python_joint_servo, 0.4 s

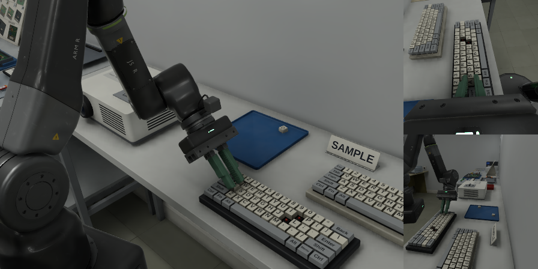R joints 7 41 122 -62 48 -23, 362 -216 54, -21 -63 -74, -95 32 -1, 14. Torso joints 443. Camera -225 -534 573, 72 46 -52, 49 -87 -10
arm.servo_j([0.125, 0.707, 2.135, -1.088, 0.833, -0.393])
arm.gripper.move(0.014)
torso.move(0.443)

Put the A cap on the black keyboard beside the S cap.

arm.servo_j([0.125, 0.718, 2.137, -1.099, 0.827, -0.379])
arm.gripper.move(0.026)
